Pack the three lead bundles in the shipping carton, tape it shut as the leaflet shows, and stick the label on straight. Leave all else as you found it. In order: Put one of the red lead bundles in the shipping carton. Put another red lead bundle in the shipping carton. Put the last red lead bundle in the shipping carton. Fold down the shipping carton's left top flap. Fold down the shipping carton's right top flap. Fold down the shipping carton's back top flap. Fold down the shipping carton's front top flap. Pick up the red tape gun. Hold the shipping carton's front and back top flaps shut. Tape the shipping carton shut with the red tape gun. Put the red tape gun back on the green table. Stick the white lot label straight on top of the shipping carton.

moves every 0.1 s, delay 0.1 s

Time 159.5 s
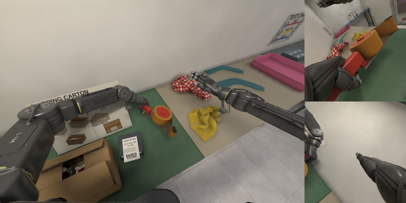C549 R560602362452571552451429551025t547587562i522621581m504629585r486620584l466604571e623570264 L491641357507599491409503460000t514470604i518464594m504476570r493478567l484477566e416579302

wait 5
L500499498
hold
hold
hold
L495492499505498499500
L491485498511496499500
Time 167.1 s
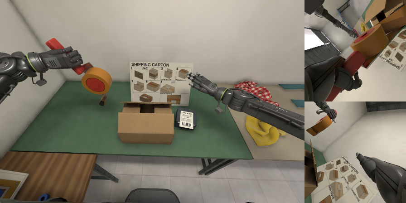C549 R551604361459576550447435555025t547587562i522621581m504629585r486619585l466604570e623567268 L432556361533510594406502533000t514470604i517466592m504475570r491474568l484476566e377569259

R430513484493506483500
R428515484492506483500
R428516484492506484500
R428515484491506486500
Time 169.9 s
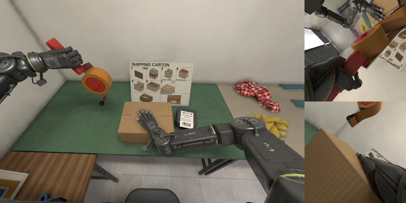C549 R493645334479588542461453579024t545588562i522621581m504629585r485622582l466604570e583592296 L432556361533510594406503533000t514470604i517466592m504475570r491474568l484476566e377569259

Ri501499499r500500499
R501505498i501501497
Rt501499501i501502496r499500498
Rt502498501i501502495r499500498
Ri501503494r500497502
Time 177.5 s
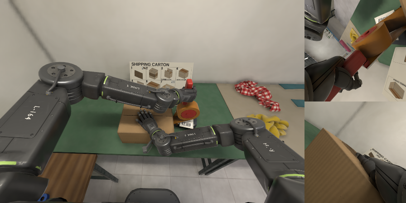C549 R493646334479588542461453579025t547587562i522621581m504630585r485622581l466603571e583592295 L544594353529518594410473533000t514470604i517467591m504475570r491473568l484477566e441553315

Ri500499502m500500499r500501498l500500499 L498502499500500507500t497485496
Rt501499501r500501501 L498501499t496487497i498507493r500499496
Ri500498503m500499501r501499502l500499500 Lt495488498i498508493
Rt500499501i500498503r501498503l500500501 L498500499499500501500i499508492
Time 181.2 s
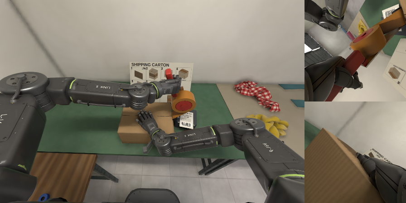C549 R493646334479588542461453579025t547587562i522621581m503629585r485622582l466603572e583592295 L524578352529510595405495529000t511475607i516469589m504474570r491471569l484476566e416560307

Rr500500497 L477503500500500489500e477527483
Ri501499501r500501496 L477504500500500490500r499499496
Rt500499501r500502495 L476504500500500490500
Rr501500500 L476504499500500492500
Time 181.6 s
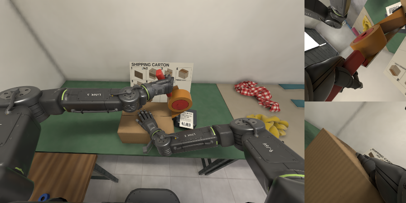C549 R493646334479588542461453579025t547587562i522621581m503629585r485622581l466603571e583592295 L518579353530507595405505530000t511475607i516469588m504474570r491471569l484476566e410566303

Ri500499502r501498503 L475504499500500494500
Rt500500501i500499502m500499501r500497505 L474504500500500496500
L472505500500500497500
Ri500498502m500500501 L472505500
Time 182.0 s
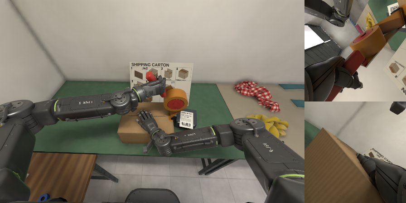C549 R493646334479588542461453579025t546587563i523621581m503629585r485621581l467603572e583592295 L511580353530504595405513530000t511475607i516469589m504474570r490470569l484477566e404573297

Ri500497503m500499501 L474506500500500499500
Rt501500500i500498502m500500501r501500501 L476505500500500499500
Ri501500500m500501499 L479505500r499499496
Rm501500500r501500500 L482505500
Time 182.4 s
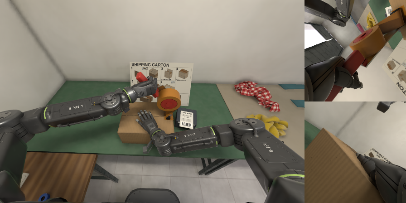C549 R493646334479588542461453579025t547587563i522620582m503629586r485622582l466603572e583592295 L502581353531504595406516530000t511475607i517469589m504474570r490470569l484477566e398576291

Rt501499500r501499501 L488504500
Rt500499500i500500499m500500499 L494503500501500501500
Rt500499500m500499500r500499500
Rt500500501i499499500r499500500l500501500
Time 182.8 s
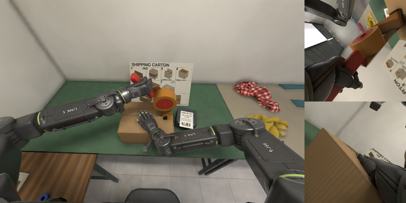C549 R493646334479588542461453579025t546587562i523621581m504629585r486622582l467603572e583592295 L498581353531504595406518529000t511475607i517469589m504474570r490470570l484477566e395578287

Rt501500500i499500501m500500501
Rt501500500i500500501m500499501r499499501
R502500498500499499500t501499500m500500501r500499501
R503494495499498499500t501499500
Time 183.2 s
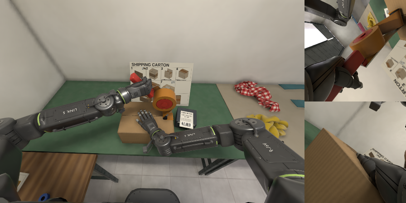C549 R493646334479588542461453579025t546588562i522621581m504629585r485622581l467604571e583592296 L498581353531504595406518529000t511475607i517469589m504474570r490470570l484477566e395579286

R504486489497497498500t500500501
R506480484496496497500t501500501m500500499
R507479477495494497500m500501498e514481504
R508485470495491496500e516482502
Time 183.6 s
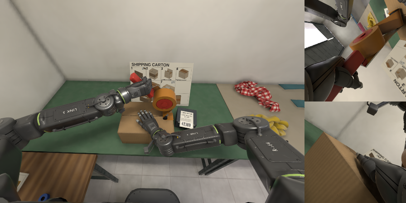C549 R494642330479590538457457579025t547587563i523621581m504629586r485621582l467604571e586588296 L498581353531504595406518529000t511475607i517469589m504474570r490470570l484477566e395579286

R508491464495489496500m500501498e517485500
R508496462495487496500e516488497
R507503466495489497500m500501498e513493496
R505511475496492498500
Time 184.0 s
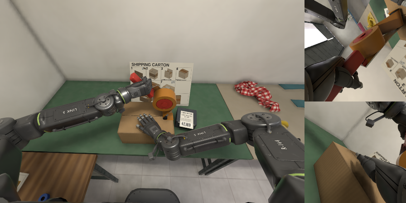C549 R496638321479592532448462576024t547587563i523621582m504627588r485621582l467604571e590585296 L498581353531504595406518529000t511475607i517469589m504474570r490470570l484477566e395579286

R503517484497495499500 L494503499501500501500
R502519491 L484504500501500500500
R501518495 L473505500501500499500
R500516497m500502497 L467505499501500499500
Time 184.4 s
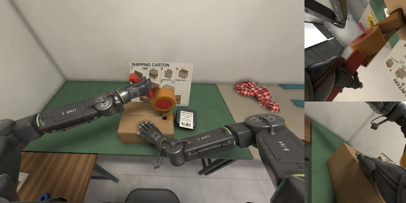C549 R498642314478594527442466574024t547587563i523621581m504626589r485621582l467604571e592586294 L496581353531503595406519529000t511475607i517469589m504474570r490470570l484477566e394580285

R500513498 L464505499501500499500
Ri500500499m500499500 L464506500501500499500
Ri500499501m501499501l500501499 L463507501501500498500
Ri500498503m501498502 L462507501501500498500
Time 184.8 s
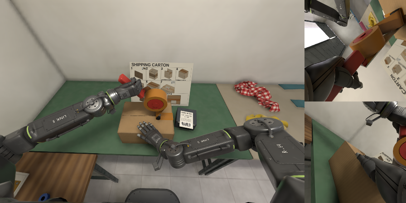C548 R498645314477593528442464573027t547587563i522623579m503632582r485624579l467604571e592588293 L485582353531502595407522530000t511475607i517469589m504474570r490470570l484477566e390587275

Ri500498503 L462507501501500498500e506534463
Ri500497504m501497503r501496504l500499501 L462507501501499498500e506528467
Rm501497503r501496505 L462507501501499498500e506523471
Ri500496504m501496503 L462507501501499498500
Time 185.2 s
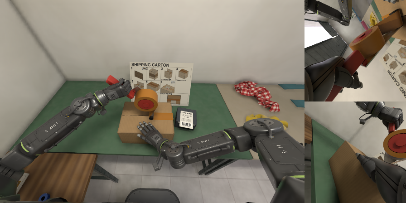C548 R498645314477593529442463573028t547587563i522623579m503632582r485624579l467604570e592589293 L472583354531501595408527530000t511475607i517469589m504474570r490470570l484477566e392599261

Ri500496505m502496504l500499501 L462506501501499498500
Rm502496503r501495506l500498501 L462506501501500498500
Ri501496504m502496503r501495506l500498502 L462506501501500498500
Ri501496504m502497501r501494507 L463506501501500498500
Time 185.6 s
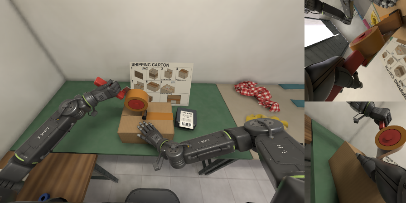C548 R498645314477593529442463573027t547587563i522622580m503631583r485624580l467604571e592589293 L462585354531500595409530530000t512475607i517468589m504474570r490470570l484477566e393602255

Rt500500499i501495504m502498501l500498502 L463506502501499498500
Ri501496503m502499499 L463506502501499499500
Ri501495504m501499499 L463506502501499499500
Ri501497502m501497501l499499501 L463507501501500498500
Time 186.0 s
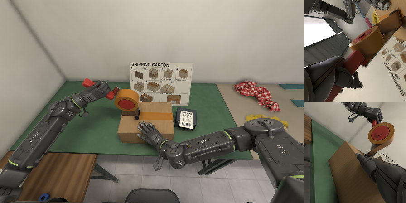C548 R498645314477593529442463573026t547587562i522622580m504631582r485623580l467603571e592589293 L450586354531499595411534530000t512475607i517468589m504474570r490469570l484477566e394604251

Ri501496503m500497502r502494507l499500501 L464507501501500498500
Ri501498501m500497503r502493507 L464507501501500498500
Ri501497501m499498504l500498502 L464506501501499498500
Ri501499499m499497505 L465506501501499497500
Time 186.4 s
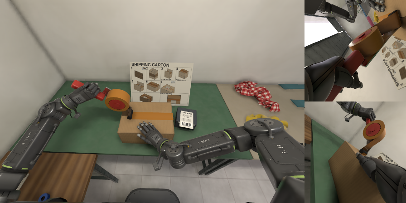C548 R498645314477593529442463573026t547587562i522622580m505629582r485623580l466604571e592589293 L437588355531497595412538530000t512475607i517468589m504474570r490469570l484477566e394605248

Ri501499499m499497505r502492509 L467506501501499495500
Ri501499499r501492509 L471506501500500493500
Ri501498501m499496505l501498502 L474505501500500491500
Ri500498502m499496506r502491510 L475503501500500489500
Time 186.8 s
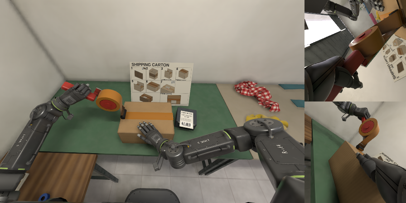C548 R498645314477593529442463573027t547587562i523622577m504631582r485624580l466603571e592589293 L427589355531495595415544529000t512475607i517468589m504474570r490469570l484477566e395606247

Ri500498503l501498503 L476504501500499489500
Rm499495506 L478507501500499490500
Ri500498503m498495506r502490510 L480510500500500490500i499505495
Ri499498503r502490510 L482514500500500491500i499506493r499500495
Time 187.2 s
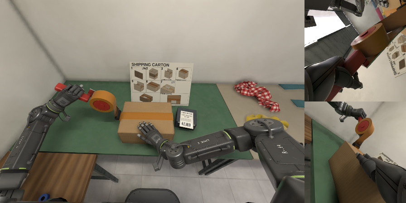C549 R498645314477593529442463573026t547587562i523621578m504631583r485623580l466603572e592589293 L420590355530492595420552529000t511476607i516469588m504474570r490469570l483476567e396608248

Ri499498504m498495506r502490510 L484516500500500492500
Rm499495507l501499501 L486518500499499493500t498482496i500507493
Rm499494507 L489519500499499493500i500507493l504502493
Rm499493508r502490510 L491519500499500493500
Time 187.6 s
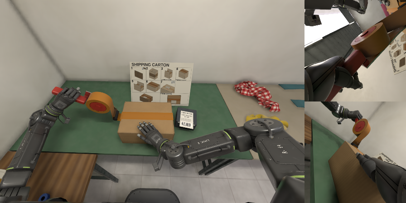C549 R498645314477593530442463572026t547587562i523621580m504631584r485623581l466603572e592589292 L414596355529489595425559530000t511476607i517470588m504474570r489468570l483476567e399610250

Ri499497504m499495506 L494518500499500494500
Rm499494506r503489510 L495515501499500494500
Ri499497504m499495506 L497511500
L498507500
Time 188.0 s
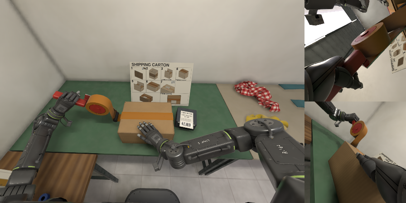C549 R498645314477593530442462572026t547587562i523621580m504630584r485622581l467603572e593589292 L412601355528488595428563529000t512476607i517470588m504474570r489468570l483476567e401611251

Ri499496504m499494507
hold
Rm499493508r503489510l501500500 L500500500499500498500
Ri499496504l500501500
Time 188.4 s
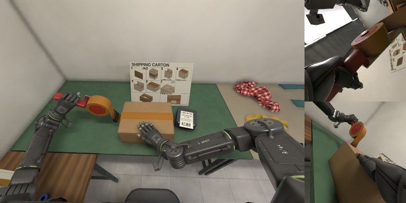C549 R498645314477593530442462572026t547587562i523621581m504630585r485622582l467602572e593589292 L411602355528488595429564529000t512476607i517470587m504474570r489468570l483476567e402612251

Ri499496505m499492508r503489510
Ri499496505r503489511 L501501500
Rm499493507r503490510 L503503501499500496500
Rm499493506r503489511l499500499 L505506501497499494500
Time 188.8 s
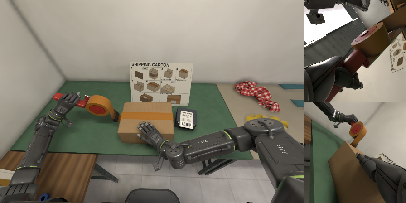C549 R498645314477593530442462572026t547587562i522621581m503630585r485622582l467603572e593589292 L411602355528488595430565529000t512476607i517470587m504474570r489468570l483476567e402612251

Rm499492507r503489510 L507508502496499492500
L508508502496499492500i500507492
Rm499492508 L507506501498499491500r499500496
Rm499492508 L506504500499498491500i500508491r499499496
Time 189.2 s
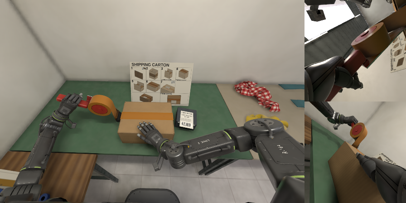C549 R498645314477593530442462572025t547587562i522621581m503629585r485621582l466603571e593589292 L413605356526489596434570526000t512476607i517470587m504474570r489468570l483476567e404613251

Rl500500501 L504502500500498492500
L503501500500498493500
L502500500500499494500
Rr504490510l500500499
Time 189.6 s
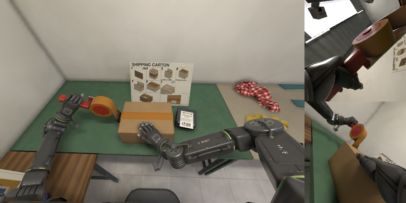C549 R498645314477593530442462572025t547587562i522621581m503629585r485621582l466604571e593589292 L414605356524487596438574525000t511477607i517471587m504474570r489467571l483475567e407615251

hold
Rm500492509
Rl500501499
hold
Rl500502498 L502502500499499497500
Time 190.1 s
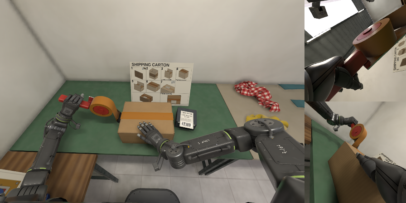C549 R498645314477593530442462572025t547587562i522621581m504629585r485622582l466603572e593589292 L414605356524486596439575526000t511477607i517471587m504474570r489467571l483475567e407616251

Ri500495505l500502497 L504506500500498495500
Rl500501498 L506510500500498494500
L507513500500498495500
L507513500500498496500
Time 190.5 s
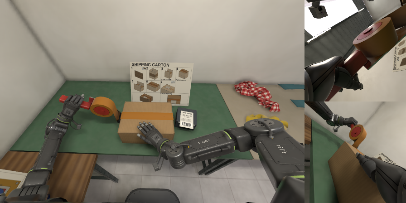C549 R498645314476592530442462572025t547587562i523620581m504629585r485622582l466604571e593589292 L415606356522486596440576525000t511478607i517471586m504474570r489466571l483475568e409617251

Rr503490509l500501499 L506512500
L502508500
L495503500t499479496
Ri499496504m500491509l500501498 L487497500
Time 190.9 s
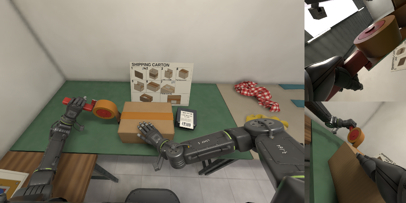C549 R498645314476592530442462572025t547587562i523620581m504629585r485621582l467604571e593589292 L416610356521485597441576525000t511478607i517472586m504475570r489466571l483474568e411618251

L480493501
Rm499491509 L475489501
Ri499496505l500501499 L472486501
L470479500
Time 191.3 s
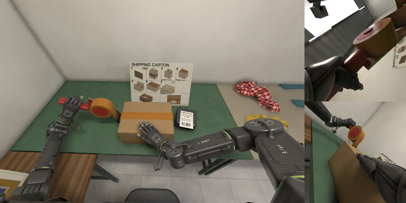C549 R498645314476593530442462572025t547587562i523620581m504629585r485621582l467603572e593589292 L409608356521485597442577525000t511478607i517472586m504475570r489466571l483475568e407615253

Rr503491509 L471471500
Rl499501498 L471465500
Ri499496504 L472461501
Rm499490510 L473461501
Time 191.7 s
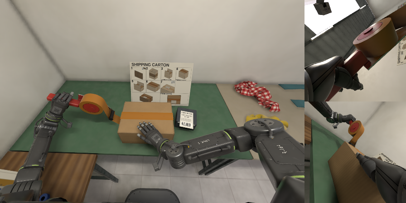C549 R498645314476593530442462572025t547587562i523621581m504629585r485622582l466604571e593589292 L400599357521485597442577524000t511478607i517472586m504475570r489466571l483475568e402611253

Rl500501499 L475462501
L477466500
L481471500
Rl500501498 L486479500
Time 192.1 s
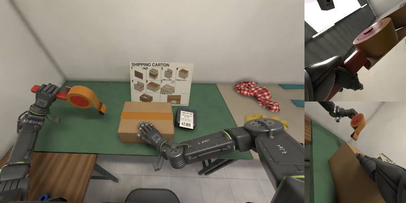C549 R498645314476592530442462572025t547587562i523621581m504629585r485622582l466604571e593589292 L392588357521485597442577525000t511478607i517472586m504475570r489466571l483475568e396606254

L492487500
hold
Rl500501499
hold
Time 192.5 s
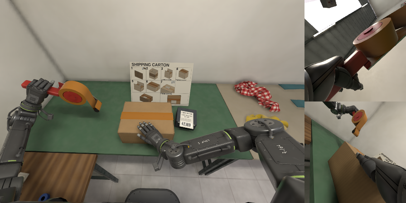C549 R498645314476593530442462572025t547587562i523621581m504629585r485622582l467603572e593589292 L389583357521485597442578525000t511478607i517472586m504475570r489466571l483475568e395604254

Rm499489510
Rl500501499
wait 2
Rm500489511 L501501500
hold
Rr503491508
L501500500
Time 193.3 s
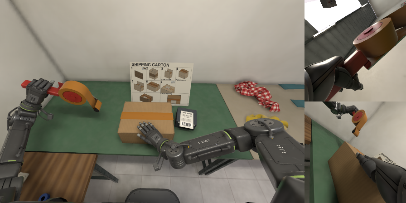C549 R498645314476592530442462572025t547587562i523620581m504629585r485621582l466605570e593589292 L389583357520485597442578525000t511478607i517472586m504475570r489466571l483475568e395605254

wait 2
R501499498r502491509 L513488504499496497500
R502489499497500497500m499489511e500486508 L526476508497493494500e510513491
R508477501499498499500i499496504e509479506 L540463513496489491500
R518467505503496501500i499498502e522473499 L548455514495486490500
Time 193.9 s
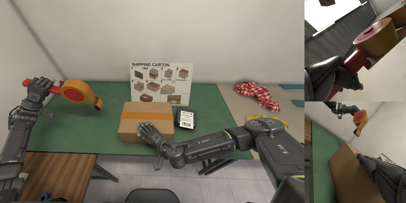C549 R498643314477593529442463573022t547587562i522618584m504625590r486617587l466605570e594586293 L393580359516486598443579521000t511478607i517472586m504475570r489466571l483475568e397607252

R534464513509493505500i500502497m500493506r500501500e543470482 L551449515493484489500
R548466521514491508500i501504496m501504496r499506494e557469465 L552447516491484489500
R557472529514491509500m501508493r498506494e559471454 L549450518487485490500r499500495
R561478534511492508500m500508492r499504495e553473451 L544455519483486492500r499500496
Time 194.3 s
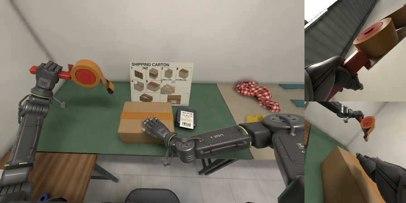C549 R506633318472590534440456566019t547587562i522619583m503618596r487616588l467605570e603579289 L406566364501492600448585508000t511478607i517472586m504475570r489466571l483475568e400610252

R561482539507494506500m500506494r499504496 L536465518480488494500
R561485542504496505500m500504495 L529474517477490496500
R561486543501498504500 L523486514476494498500
R561487542500499504500 L519494512475496499500
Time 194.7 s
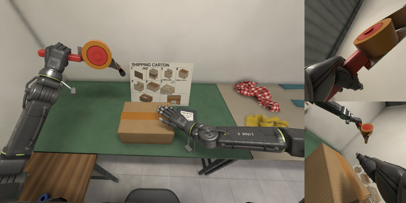C549 R524626330462583540439444556024t547587562i523621581m504628587r485622582l467605570e618572274 L418555371487511598454587484000t511478607i517472586m504475570r489466571l483475568e393601259

R560487540499500503500 L516502509475499501500
R560488538499501503500 L513507506475501501500
R562487536500502503500 L512512502475503502500
R565485534502503504500 L512516499475505502500
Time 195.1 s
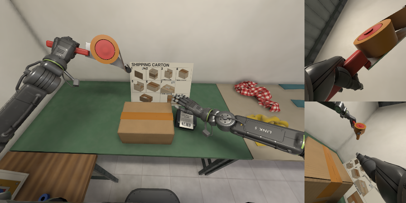C549 R542621343457581539441442556025t547587562i523621581m504629585r485622582l466605570e623574263 L424555375484536592453579460000t511478607i517472586m504475570r489466571l483475567e383582265

R567481532504504505500 L513520495475507503500
R567479530506504505500 L514522493475509503500
R564478527507503506500 L515525489475511502500
R561478523508503505500 L516527486476512502500
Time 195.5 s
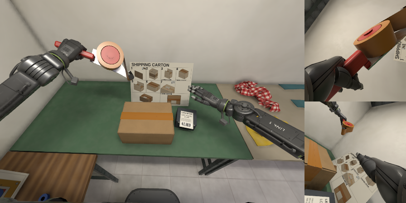C549 R565615355455578543446437556025t547587562i523621581m504629585r485622582l466605570e622582256 L429562374487561578446562443000t511478607i517471586m504475570r489466571l483475567e380569268

R554480519507502505500 L517529481477514501500
R545483516506502504500 L518530477478515500500
R531488511505501503500 L518532473479517499500
L518534470480518499500
